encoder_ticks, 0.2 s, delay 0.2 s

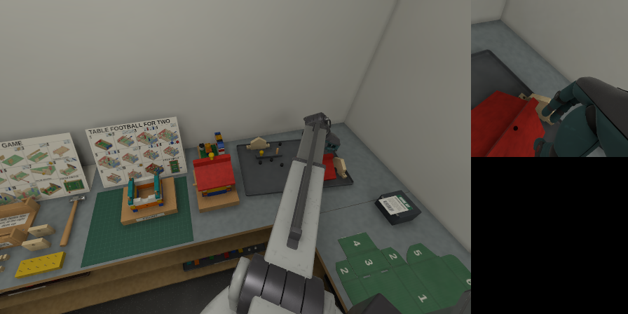R joints 57 85 190 -32 -64 62, 385 -671 167, 0 0 -100, -35 -94 0, 32, tips 15 24 121, 24 71 123, 7 70 122, -8 32 78, -19 32 70. Torso joints 713. Base. Head -36 46. Camera 18 122 912, 56 -40 -72, -58 -81 0
2699,3009,190,1678,1316,2756,32,15,24,121,24,71,123,7,70,122,-8,32,78,-19,32,70,713,0,0,2048,1643,2575

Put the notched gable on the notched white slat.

2769,2986,250,1697,1373,2710,32,15,24,121,24,71,123,7,70,122,-8,32,78,-18,32,70,713,0,0,2048,1644,2576
